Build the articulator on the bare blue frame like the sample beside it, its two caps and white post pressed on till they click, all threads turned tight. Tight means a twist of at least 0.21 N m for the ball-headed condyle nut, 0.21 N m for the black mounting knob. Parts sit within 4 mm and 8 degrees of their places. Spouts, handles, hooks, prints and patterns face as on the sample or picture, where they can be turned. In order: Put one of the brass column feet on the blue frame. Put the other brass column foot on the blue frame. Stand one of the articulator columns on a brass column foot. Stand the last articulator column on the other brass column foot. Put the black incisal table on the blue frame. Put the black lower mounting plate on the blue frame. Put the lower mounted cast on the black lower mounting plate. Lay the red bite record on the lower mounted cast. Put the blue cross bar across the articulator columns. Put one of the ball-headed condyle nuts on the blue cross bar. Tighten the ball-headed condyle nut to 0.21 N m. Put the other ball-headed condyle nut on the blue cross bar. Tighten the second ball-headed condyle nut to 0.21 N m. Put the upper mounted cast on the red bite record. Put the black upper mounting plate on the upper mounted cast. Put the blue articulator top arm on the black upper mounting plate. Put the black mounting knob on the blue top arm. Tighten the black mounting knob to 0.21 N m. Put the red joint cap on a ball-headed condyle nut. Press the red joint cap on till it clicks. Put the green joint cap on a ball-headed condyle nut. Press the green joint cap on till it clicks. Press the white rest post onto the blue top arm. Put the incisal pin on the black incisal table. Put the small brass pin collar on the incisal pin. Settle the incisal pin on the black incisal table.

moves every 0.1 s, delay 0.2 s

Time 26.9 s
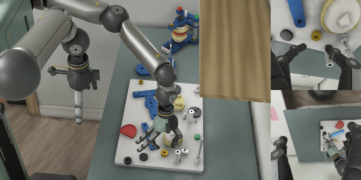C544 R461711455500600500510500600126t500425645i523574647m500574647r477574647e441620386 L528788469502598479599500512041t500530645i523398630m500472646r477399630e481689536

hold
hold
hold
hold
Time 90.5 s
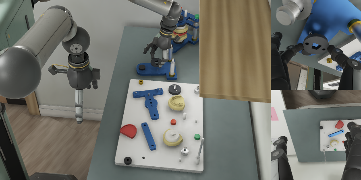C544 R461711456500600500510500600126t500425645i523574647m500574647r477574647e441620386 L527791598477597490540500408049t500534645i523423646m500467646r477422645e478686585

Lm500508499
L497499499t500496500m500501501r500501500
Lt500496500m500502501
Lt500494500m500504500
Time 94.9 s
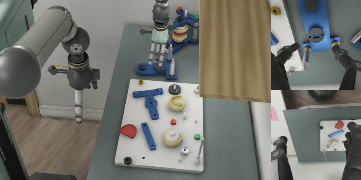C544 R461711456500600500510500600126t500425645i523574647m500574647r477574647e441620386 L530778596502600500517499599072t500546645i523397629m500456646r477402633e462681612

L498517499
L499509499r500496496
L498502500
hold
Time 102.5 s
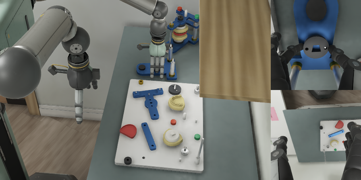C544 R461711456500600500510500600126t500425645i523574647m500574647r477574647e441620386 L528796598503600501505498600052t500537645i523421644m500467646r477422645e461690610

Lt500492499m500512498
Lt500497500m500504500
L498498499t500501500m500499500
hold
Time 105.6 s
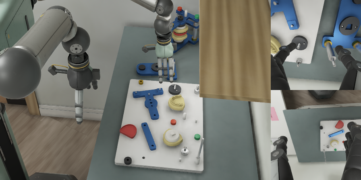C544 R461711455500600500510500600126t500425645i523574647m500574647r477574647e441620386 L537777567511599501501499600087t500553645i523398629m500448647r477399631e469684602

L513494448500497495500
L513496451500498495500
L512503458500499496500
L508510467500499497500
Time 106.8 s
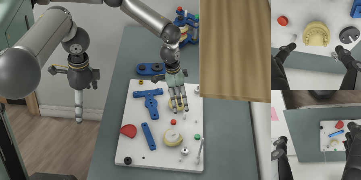C544 R461711455500600500510500600126t500425645i523574647m500574647r477574647e441620386 L546781532521598501495500600087t500553645i523398629m500448647r477399631e479688579

L499499501
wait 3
L499503501
L499508501
L499513500499500500500
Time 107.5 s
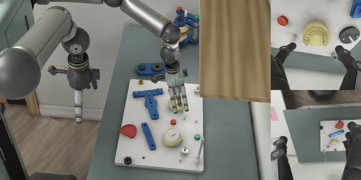C544 R461711455500600500510500600126t500425645i523574647m500574647r477574647e441620386 L546781532521598501495500600087t500553645i523398629m500448647r477399631e479689579

L499516500
L499517501
L499514501
L498510500
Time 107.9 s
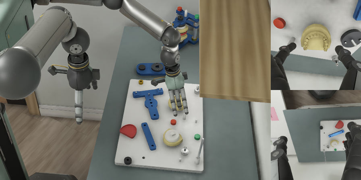C544 R461711455500600500510500600126t500425645i523574647m500574647r477574647e441620386 L546788532521598500495501600087t500553645i523398629m500448647r477399631e479692578

L499507500
L499503500
hold
hold
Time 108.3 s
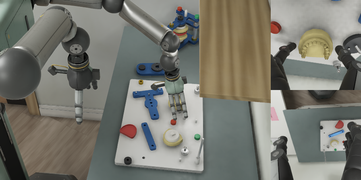C544 R461711455500600500510500600126t500425645i523574647m500574647r477574647e441620386 L546792533521598501495500600087t500553645i523398629m500448647r477399631e478694577

hold
Lt500496500m500503500r500498498
L499499500500499500500t500495500m500505500
hold
L498499500500500500500t500497500m500505500
Lt500498500m500505500
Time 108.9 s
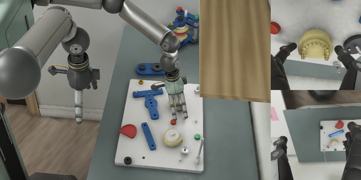C544 R461711455500600500510500600126t500425645i523574647m500574647r477574647e441620386 L546792532521598501494501600081t500550645i523398629m500452647r477400631e478694577

L499499500t500498500m500505500
Lt500497500m500505500
Lt500497500m500499500
Lt500496500
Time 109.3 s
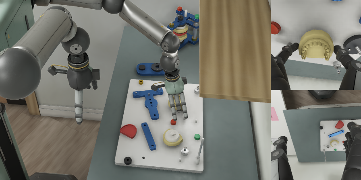C544 R461711455500600500510500600126t500425645i523574647m500574647r477574647e441620386 L546792532521598501495501600074t500548645i523398629m500456647r477400631e479694577

Lm500508499r500498498
Lt500488499i500505504m500522497r500501500
Lt500480498i500506505m500534493r500504503
Lt500478497i500506505m500534492r500506504
L498497500t500475496i500506505m500535491r500505503
L498491500i500506505r500503502
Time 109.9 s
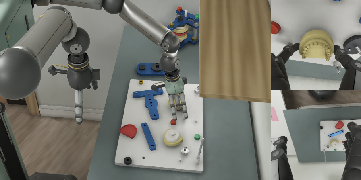C544 R461711455500600500510500600126t500425645i523574647m500574647r477574647e441620386 L546792532521598501495501600069t500546645i523402633m500459646r477406636e478694577

L499484502i500507505
L496479511i500507504
L492477523
L488477535500501500500i500505503r500498499
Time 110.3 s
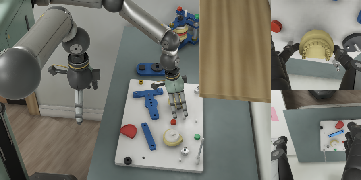C544 R461711455500600500510500600126t500425645i523574647m500574647r477574647e441620386 L546788533521598501495501600069t500545645i523409639m500459646r477413641e478691580

L486478542i500507504
L485480546
L485480547
L485480547500501500500
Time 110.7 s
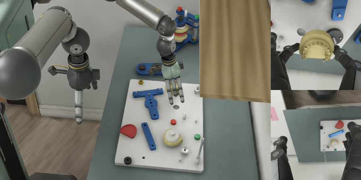C544 R461711455500600500510500600126t500425645i523574647m500574647r477574647e441620386 L542779549522598501495500600069t500545645i523417643m500459646r477412641e472687597

L486479546e479484532
L486479546500501500500
L485482546
L484487547
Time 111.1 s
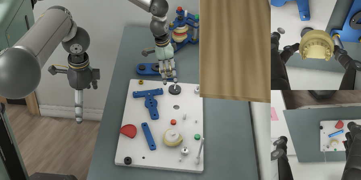C544 R461711456500600500510500600126t500425645i523574647m500574647r477574647e441620386 L536771570522598500497501600069t500545645i523419644m500459646r477412640e461680613

L484494548
L486510543500501501500
L489524534
L493532519
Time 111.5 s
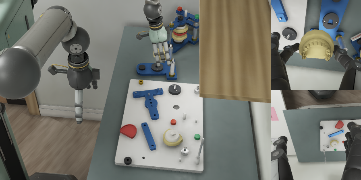C544 R461711456500600500510500600126t500425645i523574647m500574647r477574647e441620386 L530767591522598500497501600069t500545645i523419644m500459646r477411640e450678623

L497533506501500499500
L499527499
L499518498
L499507499
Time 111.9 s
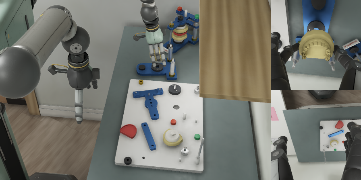C544 R461711456500600500510500600126t500425645i523574647m500574647r477574647e441620386 L528782598521598500498500600069t500545645i523419644m500459646r477412640e449683623

L498501500
hold
hold
hold
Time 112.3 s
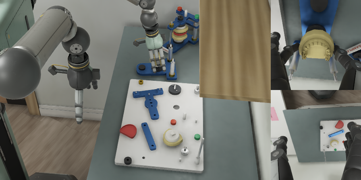C544 R461711456500600500510500600126t500425645i523574647m500574647r477574647e441620386 L528785598522598500498500600069t500545645i523419644m500459646r477412640e449684623

hold
L499498498
L499497497
hold
hold
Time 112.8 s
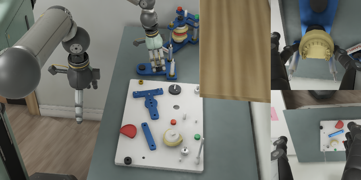C544 R461711456500600500510500600126t500425645i523574647m500574647r477574647e441620386 L529785598522598500498500600069t500545645i523419644m500459646r477412640e449684623

hold
L499501499500500502500
L500503498499500504500
L500502498
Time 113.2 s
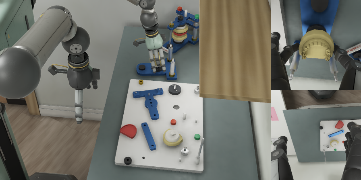C544 R461711456500600500510500600126t500425645i523574647m500574647r477574647e441620386 L528785598521598500498500600069t500545645i523419644m500459646r477412640e450685622

L499501499
L498502500501500500500
L498502499
L498501499
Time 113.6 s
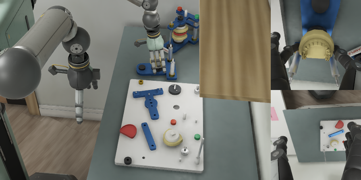C544 R461711456500600500510500600126t500425645i523574647m500574647r477574647e441620386 L529787598518598500498501600069t500545645i523419644m500459646r477412640e452685621

L499500499
L499500499
hold
hold
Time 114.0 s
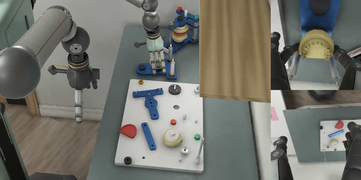C544 R461711456500600500510500600126t500425645i523574647m500574647r477574647e441620386 L529788598518598500498500600069t500545645i523419644m500459646r477412640e452686620

hold
L499500499
L499502499
Le504499497
L499499499
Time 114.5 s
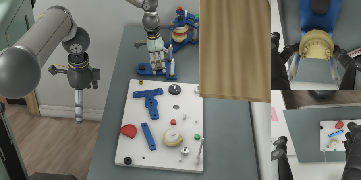C544 R461711456500600500510500600126t500425645i523574647m500574647r477574647e441620386 L529789598518598500498500600069t500545645i523419644m500459646r477412640e452686620

hold
hold
Lt500482498i500501500m500527495
Lt500494500m500509499
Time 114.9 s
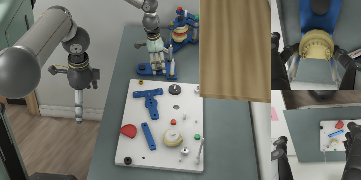C544 R461711456500600500510500600126t500425645i523574647m500574647r477574647e441620386 L529789598518598500498500600070t500546645i523420644m500458646r477412640e452686620

Lt500501500i500499500m500500501
Li500499500m500499500
Lt500501500
hold
Lt500503500m500498500
Lt500507500i500493496m500493500r500495497
Lt500509500i500488493m500490500r500494496
Lt500505500i500484489m500493500
Lt500501500i500486490m500497500r500491493
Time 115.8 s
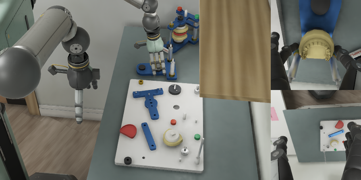C544 R461711456500600500510500600126t500425645i523574647m500574647r477574647e441620386 L529789598518598500498500600084t500553645i523413641m500451647r477409639e452686620

L499497499r500492493
L498491499i500494495r500493494
L498483499500501500500
L497473494500505500500i500498498
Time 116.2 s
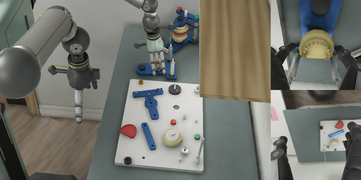C544 R461711456500600500510500600126t500425645i523574647m500574647r477574647e441620386 L529788597518598500498500600088t500553645i523399631m500448647r477402633e452685620

L495466487500510501500r500496496
L490468473500516502500i500497497
L486475461500521502500r500496496
L484485452500526502500r500496496
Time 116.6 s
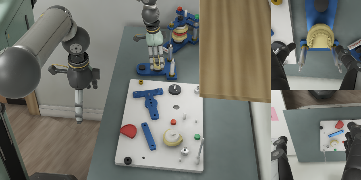C544 R461711456500600500510500600126t500425645i523574647m500574647r477574647e441620386 L526776592517599497513500599088t500554645i523400631m500448647r477401632e451680623

L482494448500529503500e515496489
L482501447501532503500e518500485
L482505447501534502500e521504481
L481508448501535502500
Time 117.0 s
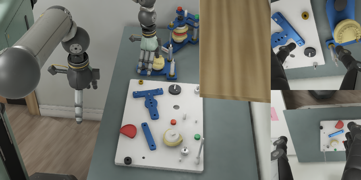C544 R461711456500600500510500600126t500425645i523574647m500574647r477574647e441620386 L519772570511599492554500584088t500554645i523400631m500448647r477401632e455679619

L482508447502536502500
L482508448502535502500
L481507447502536502500
L481507447502536501500
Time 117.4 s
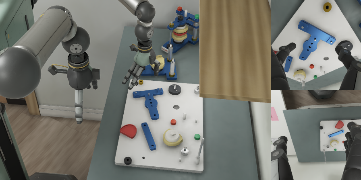C544 R461711456500600500510500600126t500425645i523574647m500574647r477574647e441620386 L511776547504600491589500545088t500554645i523400631m500448647r477401632e465682609

L482508447502535501500e526503459
L482508448502534500500
L482508448502532500500
L482508449502530500500
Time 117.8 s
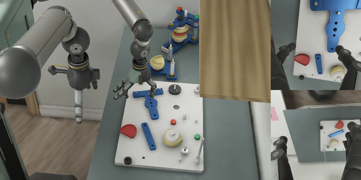C544 R461711455500600500510500600126t500425645i523574647m500574647r477574647e441620386 L503780524499600494600501493088t500554645i523400631m500448647r477401632e475683592

L482508449502528499500e519495447
L484508456501522499500e515492452
L488508465501517499500
L491511477500511499500
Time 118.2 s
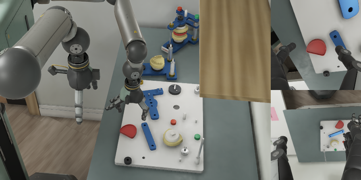C544 R461711455500600500510500600126t500425645i523574647m500574647r477574647e441620386 L495784503498600498589501454088t500554645i523400631m500448647r477401632e483683571

L494513488500506500500
L497508497500503500500
hold
hold
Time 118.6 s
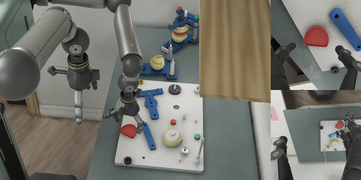C544 R461711455500600500510500600126t500425645i523574647m500574647r477574647e441620386 L493789496498600499582501443088t500554645i523400631m500448647r477401632e484685562

hold
L499499500
hold
L499500501
L499500502
hold
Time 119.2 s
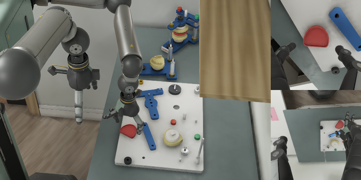C544 R461711455500600500510500600126t500425645i523574647m500574647r477574647e441620386 L493789496498600499582501443088t500554645i523400631m500448647r477401632e484685563

hold
hold
L499504501500500499500t500497500i500498498m500503500r500497497
L499509501m500504500
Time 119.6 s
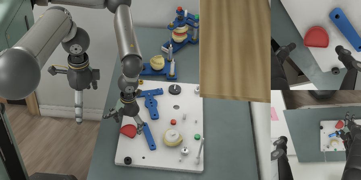C544 R461711455500600500510500600126t500425645i523574647m500574647r477574647e441620386 L493789496498600499582501443088t500554645i523400631m500448647r477401632e484685563

L499512500500500499500t500490500i500500499m500515500r500499499
L499513500t500498500i500497497m500502500r500496496
L499511501500500499500t500495500i500497497m500508500r500496497
L499508501t500502500m500495500
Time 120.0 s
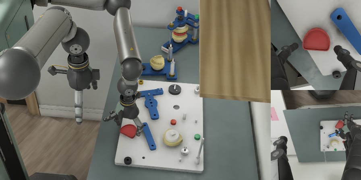C544 R461711455500600500510500600126t500425645i523574647m500574647r477574647e441620386 L493794496500600499582500443073t500548645i523402633m500457647r477402633e483688562

hold
Lr500498498
hold
hold
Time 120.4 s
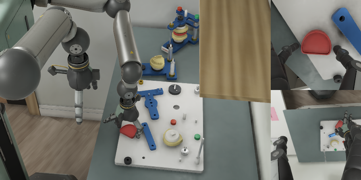C544 R461711455500600500510500600126t500425645i523574647m500574647r477574647e441620386 L493796496500600499582499443079t500549645i523402633m500453647r477398630e483690562

L499499501499499500500t500497500i500496496m500501500
L500500501t500494500m500504500
hold
L499499500t500497500m500505500
Lt500498500m500505500
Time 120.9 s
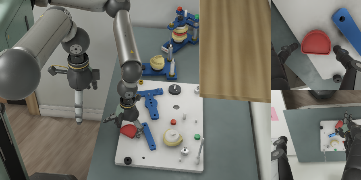C544 R461711455500600500510500600126t500425645i523574647m500574647r477574647e441620386 L493796496500600498583499444074t500546645i523402633m500454647r477398629e483690562

Lm500505500
Lt500496500m500505500
Lt500495500m500505500
Lt500499500m500502500
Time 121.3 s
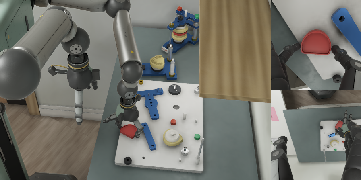C544 R461711455500600500510500600126t500425645i523574647m500574647r477574647e441620386 L493796496500600498583499444066t500543645i523402633m500460647r477398629e483690562

Lt500495500i500497497m500509499r500503502
Lt500491499i500501500m500516497r500506505
L499499501t500489499i500504503m500518497r500506505
Lt500487498i500504503m500518497r500506505
L499497501i500503502r500506505
L499491501500499499500i500502501r500507505
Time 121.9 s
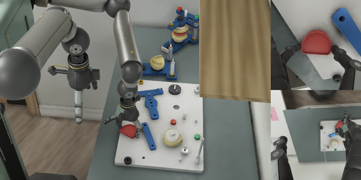C544 R461711455500600500510500600126t500425645i523574647m500574647r477574647e441620386 L493796496500600498583499444063t500543645i523409638m500462646r477404634e483690562

L500485503500498499500r500507504
L503480512500493500500r500507504
L507478524500488500500t500488499i500497498r500507504
L511481537500481500500r500507504
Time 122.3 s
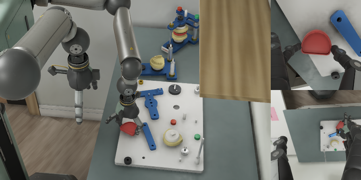C544 R461711455500600500510500600126t500425645i523574647m500574647r477574647e441620386 L494791499501600498586498448063t500542645i523415643m500462646r477412640e483687565

L514486546500476500500r500507504
L516490551500472500500
L517493551500469500500
L516494550501467500500
